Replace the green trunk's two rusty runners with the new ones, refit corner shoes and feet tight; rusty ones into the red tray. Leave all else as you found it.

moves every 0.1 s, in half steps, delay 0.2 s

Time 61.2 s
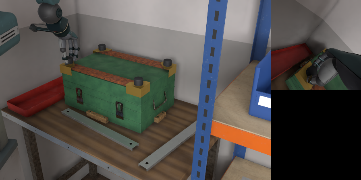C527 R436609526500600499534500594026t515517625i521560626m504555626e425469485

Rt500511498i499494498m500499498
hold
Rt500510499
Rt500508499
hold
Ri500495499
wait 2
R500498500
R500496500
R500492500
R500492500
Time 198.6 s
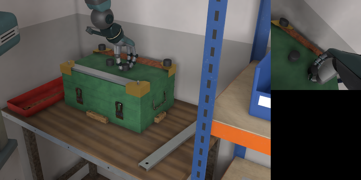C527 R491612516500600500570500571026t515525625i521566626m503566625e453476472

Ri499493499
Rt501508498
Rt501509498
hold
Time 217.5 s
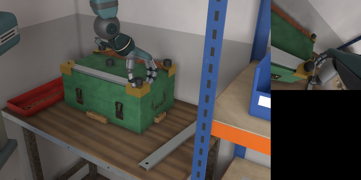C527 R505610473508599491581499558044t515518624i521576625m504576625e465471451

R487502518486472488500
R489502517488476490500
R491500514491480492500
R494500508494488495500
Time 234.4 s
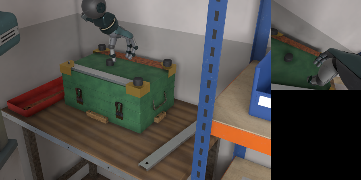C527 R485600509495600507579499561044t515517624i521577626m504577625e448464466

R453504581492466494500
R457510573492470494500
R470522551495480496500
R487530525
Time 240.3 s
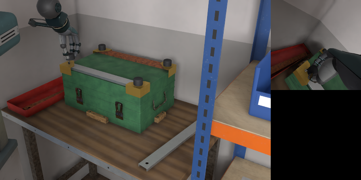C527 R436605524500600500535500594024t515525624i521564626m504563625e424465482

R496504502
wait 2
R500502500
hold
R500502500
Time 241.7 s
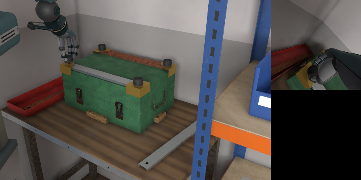C527 R435607525500600500534500594024t515525624i521564626m504563625e424467484

R500502500i499491497m500499500
R500506500
R500506500
R500504500
hold
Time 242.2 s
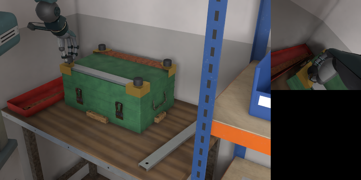C527 R435608525500600500534500594024t515525624i521564626m504563625e424468485

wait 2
Rt501505499i500496499
Rt500501500i500500501m500501500
R500500500t500498500i500502500m500502500
Rt500496500i500504500m500505500
Rt500492500i500511499m500511500
Rt501494500
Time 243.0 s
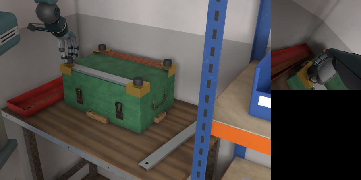C527 R435608525500600500534500594027t514522625i521565626m504564625e424468485

Rt501499500i500506500
Ri500501500
R508500496500502500500
R519500490500506500500t500501500
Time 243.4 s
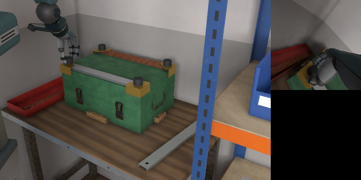C527 R435608525500600500534500594042t515517625i521575626m504574625e424468485

R528502485500508500500t500501500
R535502483500510500500
R524502497t500506500i500494500m501495500
R503500521500498500500
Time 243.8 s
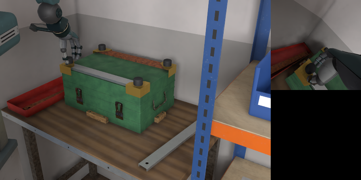C527 R439609523500600500538500592041t515519625i521575626m504574625e428469484

R481500526500492500500t500505500i500495500m500495500
R465500510500490500500t500508498i500495499m500498499
R459500505500490500500t502517495i500490497m500495498
R462500520500490500500t504501500i500501500m500499500
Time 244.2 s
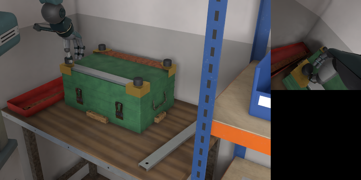C527 R439609526500600500537500593030t512524624i521569626m504569625e426469485

R461498527500490500500t506500501
R453498513500488500500t507500501m500502501
R459500486t505503500
R480500468t501501500
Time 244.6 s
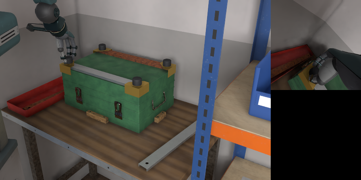C527 R430609528500600499530501595030t514523625i521568625m504568625e421469487

R510500469502506501500t499501500
R540500487500512500500t498500500
R558502484500516500500m499496499
R561502468500516500500m499494499
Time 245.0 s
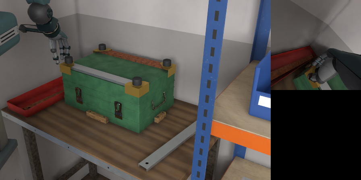C527 R428609524500600500530500596030t516525625i521569625m505572626e422468486

R553502468500516500500i500499500m499493499
R542502491i499492499
R526500519i499491499m499500500
R506500536498496499500i500497500m500501500
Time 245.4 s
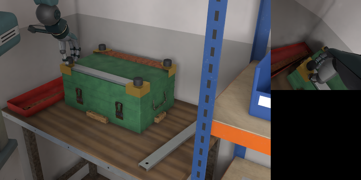C527 R439609520500600501539499592030t515525625i521572626m504567625e428469484

R484500531500492500500i501500500
R465500510500492500500i500501500
R459500505500490500500i500501500
R462500520500490500500t504502500
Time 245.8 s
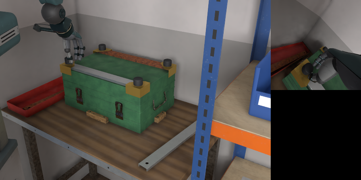C527 R439609526500600500537500593028t512524624i521567625m504568625e426469485

R460500526500490500500t505503500
R453500510500490500500t505506499
R459500486500492500500t503506499
R479500466500498500500t500501500
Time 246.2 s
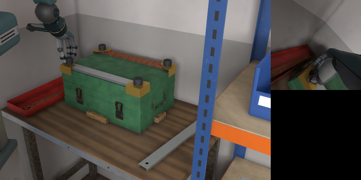C527 R430609528500600500530500596030t515523625i521568625m504568625e421469487

R510500469500506500500
R543500486500512500500t499499500
R557500488500516500500
R561502468500518500500t499500500
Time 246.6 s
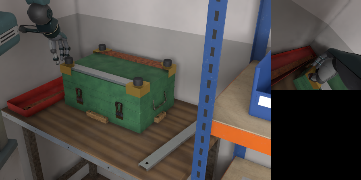C527 R428609524500600500529500596029t516526625i521568625m505572626e422469486

R553500468500514500500m499493498
R542502491497510500500i499493499m500497499
R526502519i499492499m501500500
R506500536500496500500i500497500m500501501
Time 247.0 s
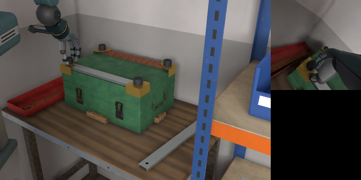C527 R439609520500600501539500592029t515525624i521572626m504567625e428469484

R483500530501492498500i500500499
R465500510500490500500i500501500
R458500506500490500500
R461500522500490500500t504501500
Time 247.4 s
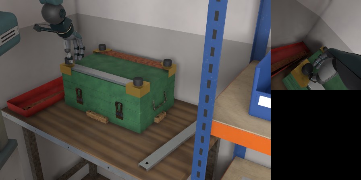C527 R439609525500600500537500593028t512525624i521567625m504568626e426469485

R461500525500490500500t505503500
R454500508500490500500t506506499
R459500486500492500500t504506499
R480500468t500501500
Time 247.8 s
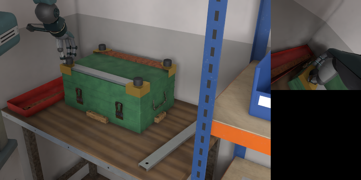C527 R430609528500600500530500595030t515523625i521568625m504568626e421469487

R510500469500506500500
R540500487502512501500t498499500
R557500488500516500500
R561502468500518500500m499495498
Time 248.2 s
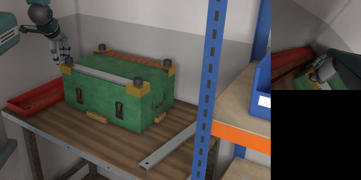C527 R428609524500600500529500596029t516526624i521568625m505572627e422469486

R553500468500514500500m500493498
R542502491497510500500m500497499
R526502519i499492498m501500500
R506500536500498500500i500497499m500501500
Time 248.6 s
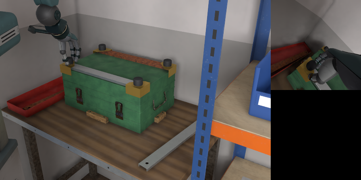C527 R439609520500600500539500592029t515525624i521572626m504568625e428469484

R483500530501492498500i501500500
R465500510500490500500i500501500
R459500505500490500500
R462500520500490500500t504501500i500501500
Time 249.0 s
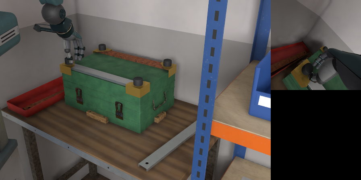C527 R439609526500600500537500593028t512525624i521567625m504568625e426469485

R461500525500488500500t505503500
R453500510500488500500t505506500
R459500486
R480500468t500502500
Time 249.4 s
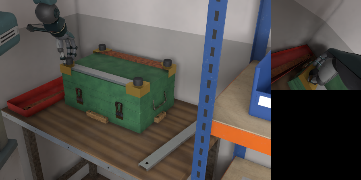C527 R430609528500600500529500596030t515523625i521568625m504568625e421469487

R510500469500506500500t499500500
R540500487500512500500t499499500
R557500488500516500500
R561502468500518500500
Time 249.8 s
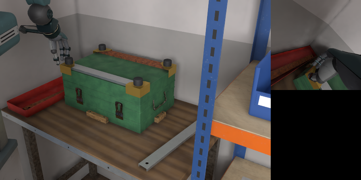C527 R428609524500600500530500596029t516526624i521568625m505572626e422469486

R553500468500514500500m499493499
R542502491498510499500i499493500m500497500
R529502509i499492499m500499500
R517500511i499497500m500501500
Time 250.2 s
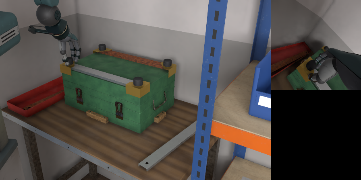C527 R439609520500600500539500592029t516526624i522572626m504568625e428469484

hold
Ri500501500
hold
hold
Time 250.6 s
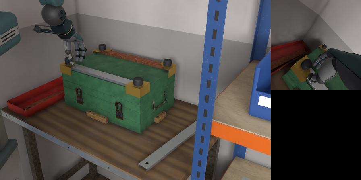C527 R442609522500600500540500591027t516525624i521567626m504568625e429469484

R493500518500498500500
R483500533500494500500
R468500523500490500500
R458500504500490500500
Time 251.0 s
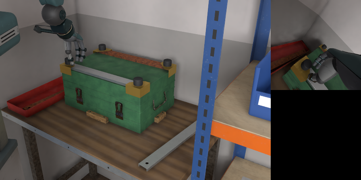C527 R441609524500600500539500592028t516525624i521568625m504568625e428470485

R458500512500490500500
R462500526500490500500t505503500
R458500519500490500500t505504500
R454500498500490500500t504507499
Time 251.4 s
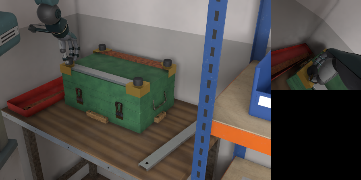C527 R433609527500600500532500595033t512520625i521568625m504568625e423470486

R469500474t501504499
R493500465500502500500t499501500
R526500478502510501500t499499500
R552500491500514500500t499499500
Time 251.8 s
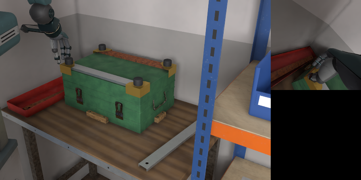C527 R427609525500600500527500596027t517527624i521568625m504568625e420469487

R561500478500516500500
R559500464500516500500m500494498
R548500477499512502500m500494498
R535502506497508500500i499491499m500499500
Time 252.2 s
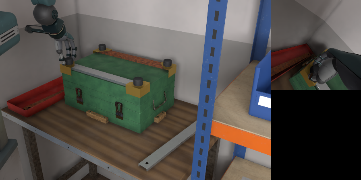C527 R436609522500600501536499593032t516526624i522575626m504570626e426469485

R514500530500500500500
R495500537500494500500i500499500
R474500522500490500500m500501500
R461500503500490500500
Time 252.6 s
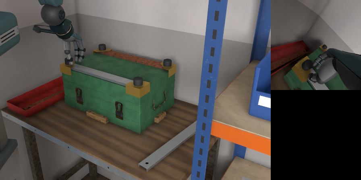C527 R441609524500600500539500592027t515526624i521567625m504568625e427470485

R458500512500490500500i500501500
R462500526500490500500t505502500
R459500518500490500500t505504500
R454498498500490500500t504507500
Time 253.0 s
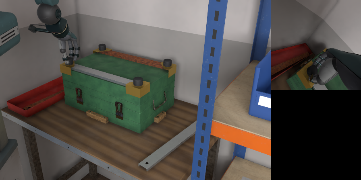C527 R433610527500600499532501595033t512521625i521568625m504568625e423470486

R468498476t501504500
R491500467500500500500t499501500
R526500478502508501500t499499500
R552500491502514501500t499499500
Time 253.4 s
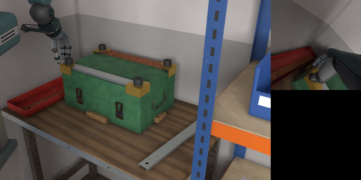C527 R426609525500600499527501596027t517527625i521568625m504568625e420469487

R561502478500516500500
R559502464500516500500m499494499
R548500477500512500500m500494499
R535500506499508502500i499492499m500499500
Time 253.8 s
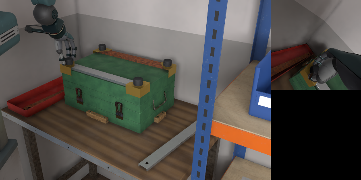C527 R436609522500600500536499593032t516526625i522575626m504570626e426469485

R514500530499500502500i500495499
R495500537500494500500i500499500
R474500522500490500500
R461500503500490500500
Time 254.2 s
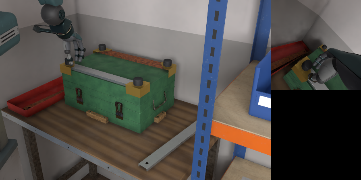C527 R441609524500600500539500592027t515526625i521567625m504568625e427470485

R458500512500490500500
R462500526500490500500t505503500
R458500519500490500500t506505499
R454498498500490500500
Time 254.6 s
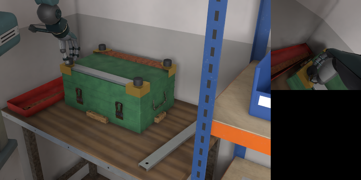C527 R433610527500600499532501595033t512520625i521568625m504568625e423470486

R468498476t501504499
R493500465500500500500t499500500
R526500478502508501500
R552500491502514501500
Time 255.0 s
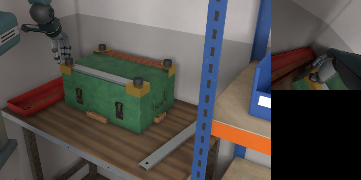C527 R426609525500600499527501596027t517526624i521568625m504568625e420469487

R562502479500518500500t499499500
R559502464500516500500m499494498
R548500477500512500500m500494498
R536500504i499491498m500498499
